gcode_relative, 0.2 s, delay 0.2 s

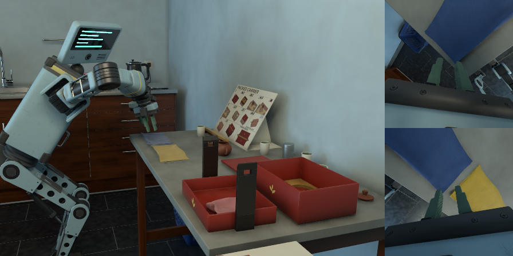R 481 -266 81, 24 -6 -97, 84 -48 24, 27. L 478 -50 79, 23 7 -97, -83 -51 -24, 26. Base. Camera 174 -1990 479, 28 93 -22, 96 -28 1

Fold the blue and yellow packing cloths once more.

T1 G91 G1 X5.5 Y-4.7 Z1.0 A1.2 B1.3 C-7.8 S29.7
T2 G91 G1 X4.7 Y3.7 Z1.1 A-0.9 B1.3 C7.8 S29.0
